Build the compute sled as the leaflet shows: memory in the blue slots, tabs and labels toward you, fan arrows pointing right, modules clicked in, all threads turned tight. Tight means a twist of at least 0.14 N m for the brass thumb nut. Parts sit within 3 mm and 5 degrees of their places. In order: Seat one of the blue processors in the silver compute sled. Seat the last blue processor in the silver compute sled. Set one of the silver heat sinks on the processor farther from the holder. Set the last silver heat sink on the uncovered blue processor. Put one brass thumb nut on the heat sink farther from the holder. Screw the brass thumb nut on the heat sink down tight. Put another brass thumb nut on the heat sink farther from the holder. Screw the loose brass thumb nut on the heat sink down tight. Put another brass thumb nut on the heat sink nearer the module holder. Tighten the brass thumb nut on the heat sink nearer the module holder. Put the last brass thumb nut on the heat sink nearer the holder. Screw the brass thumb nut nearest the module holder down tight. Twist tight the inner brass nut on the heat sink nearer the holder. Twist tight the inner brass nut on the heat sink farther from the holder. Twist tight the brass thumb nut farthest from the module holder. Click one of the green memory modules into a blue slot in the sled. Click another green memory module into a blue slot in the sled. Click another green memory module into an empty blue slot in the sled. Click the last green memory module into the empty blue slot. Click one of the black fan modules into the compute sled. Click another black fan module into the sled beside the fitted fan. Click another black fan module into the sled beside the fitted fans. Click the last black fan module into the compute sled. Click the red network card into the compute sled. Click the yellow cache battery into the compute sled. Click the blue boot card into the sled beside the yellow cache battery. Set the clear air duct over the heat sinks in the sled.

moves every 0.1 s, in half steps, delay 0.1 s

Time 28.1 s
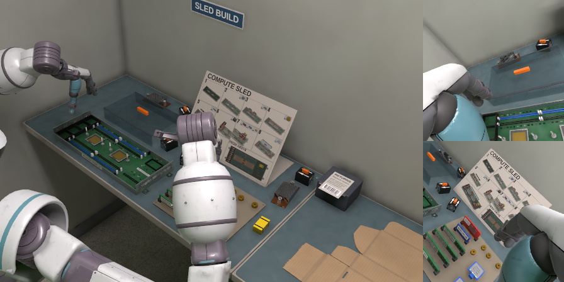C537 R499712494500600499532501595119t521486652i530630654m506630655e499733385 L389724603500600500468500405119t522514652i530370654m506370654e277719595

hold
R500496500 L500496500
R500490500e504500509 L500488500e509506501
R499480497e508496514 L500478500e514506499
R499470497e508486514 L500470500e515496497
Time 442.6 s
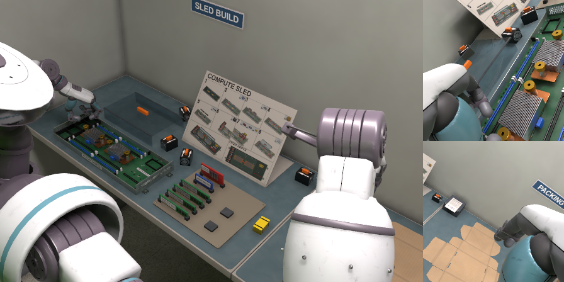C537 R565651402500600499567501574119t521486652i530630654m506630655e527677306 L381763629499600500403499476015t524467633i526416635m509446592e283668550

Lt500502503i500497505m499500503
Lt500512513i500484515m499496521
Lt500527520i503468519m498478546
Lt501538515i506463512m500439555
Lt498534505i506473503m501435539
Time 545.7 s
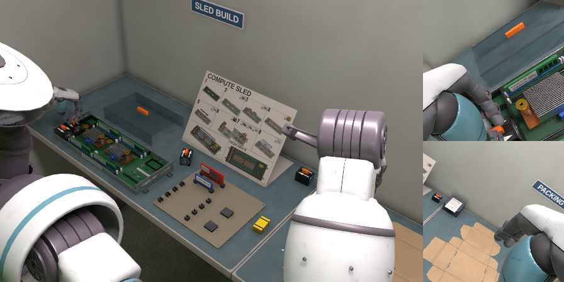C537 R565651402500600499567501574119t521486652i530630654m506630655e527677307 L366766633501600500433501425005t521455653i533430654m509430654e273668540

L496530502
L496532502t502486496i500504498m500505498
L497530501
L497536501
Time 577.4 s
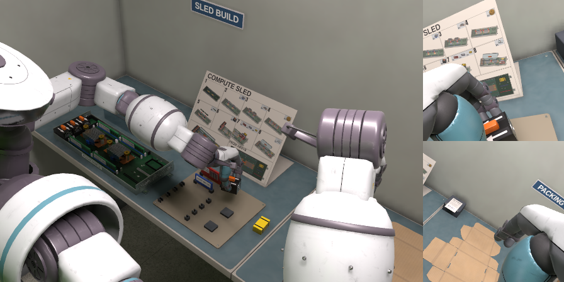C537 R565651402499600499567501574119t521486652i530630654m506630655e527677307 L520753532518598503463510408034t521471653i534416655m509416654e405685565

L438502587499492502500e418490529
L442502589499492502500e421488524
L443502590499492502500e423490520
L444496592500490500500e423486518
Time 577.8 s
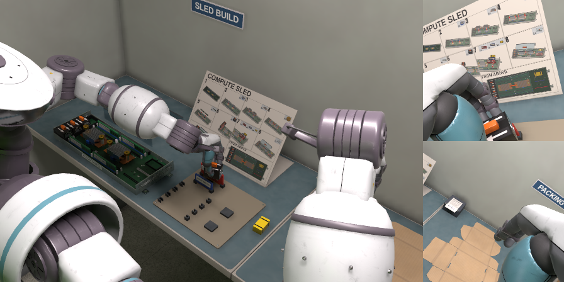C537 R565651402499600499567501574119t521486652i530630654m506630655e527677307 L506753551517598503469509405034t521471653i534416655m509416654e387683572

L442500591500490500500e425490514
L444498592502492501500e427490511
L443500590502492501500e429490507
L445514586500492500500e434496506
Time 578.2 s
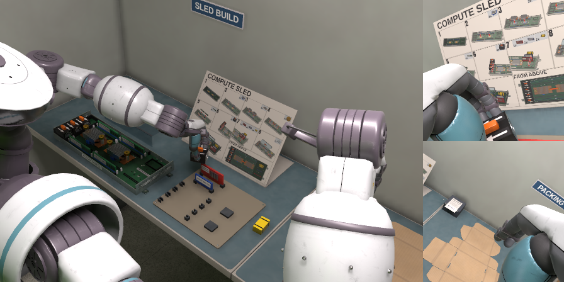C537 R565651402500600499567501574119t521486652i530630654m506630655e527677307 L494753571517598505475509404034t521471653i534416655m509416654e371681575

L450530582500492500500e443504502
L466556554e469520498
L487570523e493530496
L497572501e506534494
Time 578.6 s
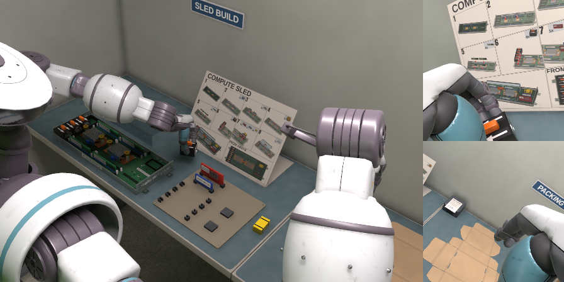C537 R565651402500600499567501574119t521486652i530630654m506630655e527677307 L485761586516599505479509403034t521471653i534416655m509416654e359681575

L501548498e506524497
L503520499e504510498
L499512497e503506499
hold
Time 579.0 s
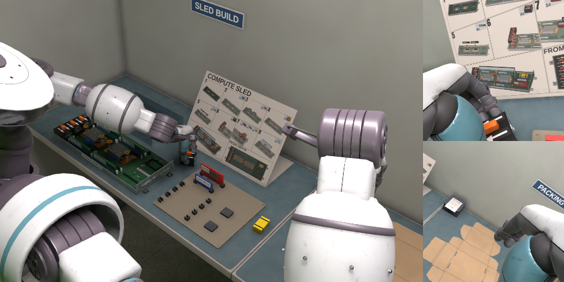C537 R565651402499600499567501574119t521486652i530630654m506630655e527677307 L485771585516599505479509403034t521471653i534416655m509416654e361687574

hold
hold
L500502500500496500500
L497504501500494500500
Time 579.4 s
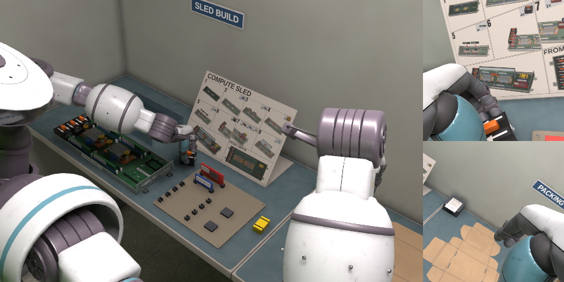C537 R565651402500600499567501574119t521486652i530630654m506630655e527677307 L485771586516598506480509403034t521471653i534416655m509416654e361687574

L497508501498496499500
L499508502
L500508500
L500506500
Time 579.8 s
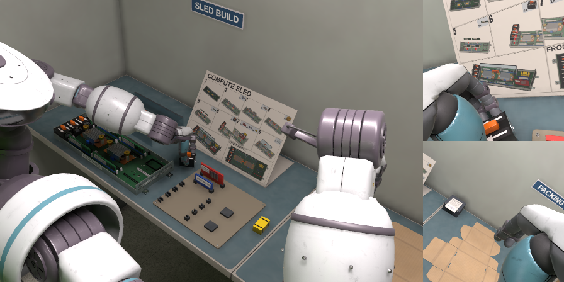C537 R565651402500600499567501574119t521486652i530630654m506630655e527677307 L485773586517598505482508402034t521471653i534416655m509416654e361688574

L500504500
L500504500
L500504500
L500504500
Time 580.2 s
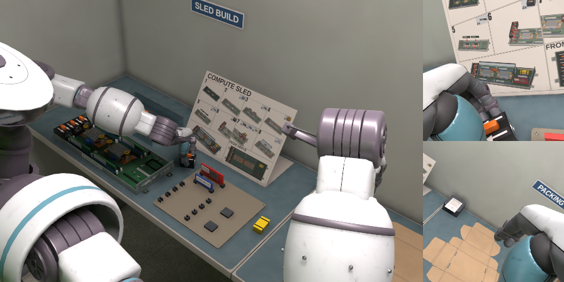C537 R565651402500600499567501574119t521486652i530630654m506630655e527677307 L485774586517598505482508402034t521471653i534416655m509416654e361689574

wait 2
Lt502487497i499507498m500505498
Lt500498500i500501500m500501500
Lt500501500i500499500m500499500
L500502500
Lt500501500i500499500m500499500
L500502500t500501500
Lt500504500i500496500m500496500
